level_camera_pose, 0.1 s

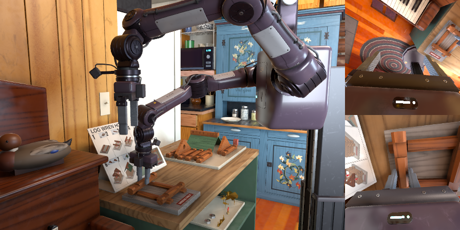R -125 438 1113, -4 99 10, 86 8 -50, 26. L -119 138 748, 0 100 0, 9 0 100, 110. Base. Camera 499, 0 14 99, 100 1 0
R469610528496599510586508450026 L470535437500600500509500600110 B500500500

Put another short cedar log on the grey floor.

R469610528494599513586512451000 L470534437500600500509500600110
